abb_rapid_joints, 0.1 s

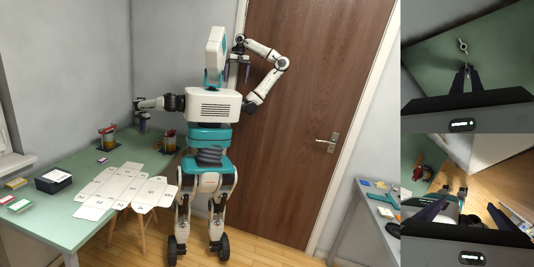R joints 2 144 55 100 -19 111 -126, 221 -190 1343, 0 0 -100, 0 -100 0, 128. L joints 68 42 -72 47 76 -81 -38, 572 441 822, 0 0 -100, -66 -75 0, 17. Torso joints 392. Base. Camera -1255 322 1566, 91 -19 -38, -17 -98 9
T_ROB_R: MoveAbsJ [1.6,144.4,55.4,99.6,-19.1,110.6,-125.9], vmax, fine, tool0;
T_ROB_R: g_MoveTo 128.0;
T_ROB_L: MoveAbsJ [68.0,42.5,-71.9,47.0,76.0,-81.3,-38.5], vmax, fine, tool0;
T_ROB_L: g_MoveTo 17.4;
Set_torso [392.4];
Set_base [0.0,0.0,0.0];

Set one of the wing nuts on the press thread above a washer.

T_ROB_R: MoveAbsJ [1.6,144.4,55.4,99.6,-19.1,110.6,-125.8], vmax, fine, tool0;
T_ROB_L: MoveAbsJ [69.4,46.1,-71.0,55.0,76.4,-85.2,-33.9], vmax, fine, tool0;
T_ROB_L: g_MoveTo 10.5;
Set_base [-0.1,-0.1,0.0];
